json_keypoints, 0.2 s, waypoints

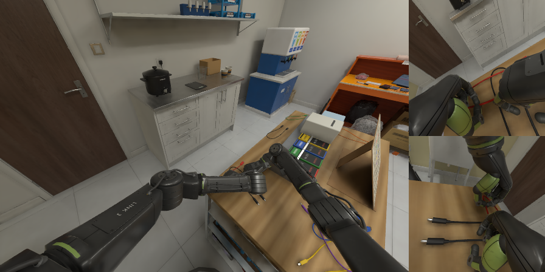R 509 -201 -5, -18 0 -98, -8 100 2, 10, tips 18 29 106, 18 65 108, 6 43 74, -10 40 66, -21 39 60. L 488 -111 20, 12 -11 -99, -70 -72 -1, 0, tips 18 -37 106, 20 -50 108, 6 -45 63, -10 -43 56, -22 -41 51. Base. Head 4 39. Camera 109 3 630, 77 5 -63, 7 -100 0
{"right": {"points": [530.3, -201.4, 113.5, 510.2, -216.1, -4.9, 507.9, -186.3, -4.4], "thumb": [18.2, 29.2, 105.9], "index": [17.9, 64.8, 107.9], "middle": [6.0, 43.4, 74.0], "ring": [-9.7, 40.0, 66.1], "little": [-21.5, 39.2, 59.8]}, "left": {"points": [473.5, -98.1, 138.4, 480.7, -118.2, 19.9, 494.7, -103.9, 20.0], "thumb": [17.9, -37.2, 106.3], "index": [19.8, -50.3, 108.1], "middle": [6.3, -45.2, 63.3], "ring": [-10.1, -43.1, 56.4], "little": [-21.8, -41.3, 51.2]}, "base": [0.0, 0.0, 0.000], "head": [0.067, 0.680]}

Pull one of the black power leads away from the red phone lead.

{"right": {"points": [529.7, -201.4, 110.1, 509.0, -212.4, -8.2, 507.2, -189.8, -7.8], "thumb": [17.1, 34.2, 107.0], "index": [18.0, 59.8, 107.9], "middle": [5.9, 43.5, 74.0], "ring": [-9.8, 40.0, 66.2], "little": [-21.3, 39.2, 59.9]}, "left": {"points": [473.5, -98.3, 138.5, 480.7, -118.4, 20.0, 494.7, -104.0, 20.1], "thumb": [18.0, -42.0, 104.2], "index": [20.4, -45.9, 105.4], "middle": [6.3, -45.0, 62.5], "ring": [-10.6, -43.5, 56.4], "little": [-21.4, -41.1, 51.6]}, "base": [0.0, 0.1, 0.000]}
